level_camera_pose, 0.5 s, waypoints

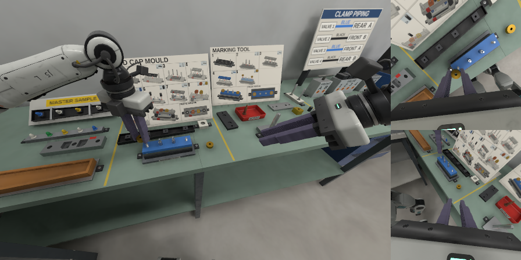R 200 270 250, -59 74 32, 47 0 88, 25. L -185 326 301, -1 100 -1, 95 1 -30, 29. Base. Head 2 44. Camera 427, 0 70 72, 100 0 0
R550567313441574532547500588025 L454582325499600499595501470029 B500500500 E500500

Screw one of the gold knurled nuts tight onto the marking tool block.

R550567312 L456586325500600500597500475017
